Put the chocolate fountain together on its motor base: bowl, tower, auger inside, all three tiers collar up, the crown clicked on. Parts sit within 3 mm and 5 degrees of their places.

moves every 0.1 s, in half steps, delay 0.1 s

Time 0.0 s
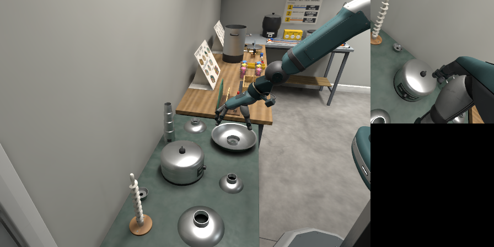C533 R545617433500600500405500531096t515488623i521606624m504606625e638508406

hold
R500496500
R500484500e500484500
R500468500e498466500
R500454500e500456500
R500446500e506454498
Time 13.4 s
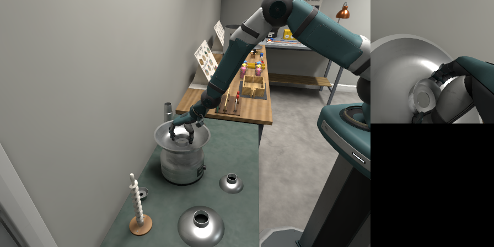C533 R497649452501600500409501542061t516508625i524584625m506584625e564519425

hold
R500496500
hold
hold
R500496500
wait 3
R500498500502496500500
R500500500504494500500
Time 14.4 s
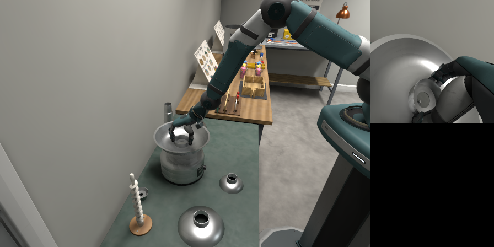C533 R497649452500600500409500542061t516508625i524584625m506584625e564519425

R500502498504494500500
R502506498504494500500
R502512498
R502520500
R500524500
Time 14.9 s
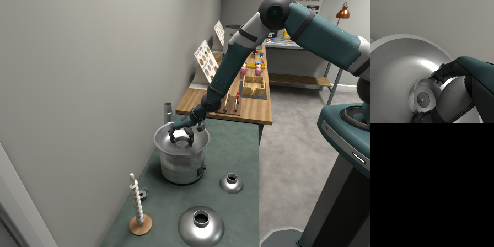C533 R497652452501600503408500538061t516508625i524584625m506584625e562522425

R500524500
R500520500
R500518500
R500516500
R500514500
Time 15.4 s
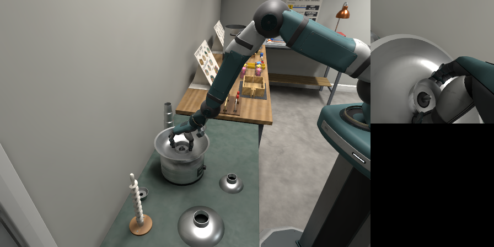C533 R497658452501600503408500538061t516508625i524584625m506584625e560526426

R500508500
R502502500
hold
hold
hold
hold
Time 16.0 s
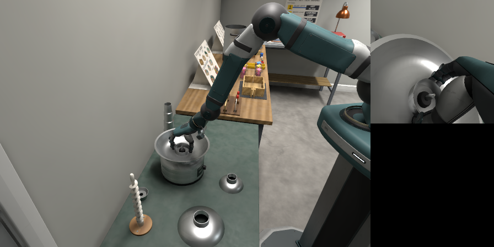C533 R497660452501600503408499538061t516508624i524584625m506584626e560528427

R500498500t501516499i499493500m500492499
Rt501500500i500499500m500499500
Rt500498500i500502500m500502500
R500496500t500496500i500504500m500504500
R500490500t500492500i500510500m500510500
R500484500t499492500
R500472500t499495500i500505500m500505500
R500456502t499500500
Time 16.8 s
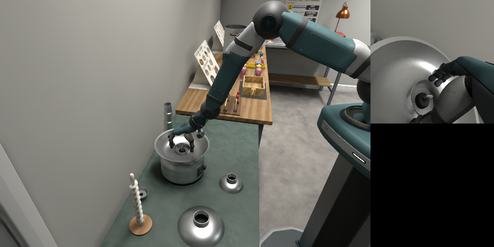C533 R497658452501600503408499538079t516499625i524593625m507593626e560526426

R500446504500500498500
R499444508t500505500i499494500m500495500
R492442527498508500500t500511500i499489500m500489500
R486442547494516502500t500511501i499495501m500495500
R481444564490524505500t500503500i500497500m500497500
